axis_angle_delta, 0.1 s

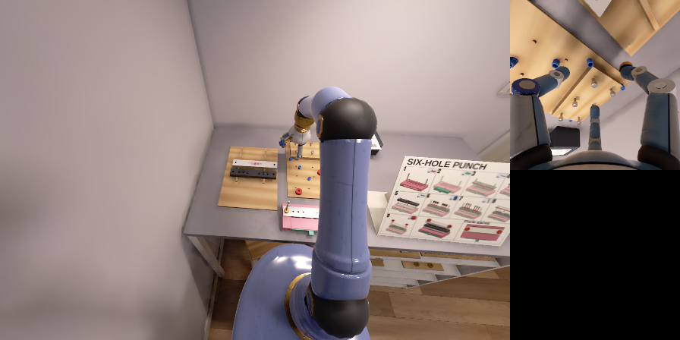R 643 26 84, 22 0 -98, 96 16 22, 85, tips 0 -50 147, 44 25 147, -44 25 147. Base. Head 5 52. Camera 16 157 703, 62 5 -78, 8 -100 0

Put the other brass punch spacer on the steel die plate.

position: -4.0 1.9 -0.1; rotation: -0.56 0.83 0.00 4.0; gripper: 8.4; thumb: 0.0 0.0 -0.1; index: -0.1 0.0 0.0; middle: 0.1 0.1 0.0
base: 0.0 0.0 0.0
head: 0.0 -0.1
